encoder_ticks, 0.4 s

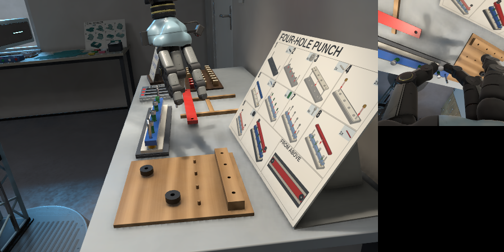R joints -23 47 -37 111 42 32 24, 688 -84 149, 6 -10 -99, 43 -89 11, 11, tips 0 -19 176, 30 100 174, 0 16 178, -30 100 173. Torso joints 591. Base. Camera 768 -801 360, -7 91 -40, 100 4 -8
1783,2578,1626,3312,2525,2411,2323,11,0,-19,176,30,100,174,0,16,178,-30,100,173,591,0,0,2048

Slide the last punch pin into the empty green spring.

1762,2492,1733,3401,2446,2318,2102,0,0,-13,174,30,99,174,0,8,175,-30,100,173,591,0,0,2048
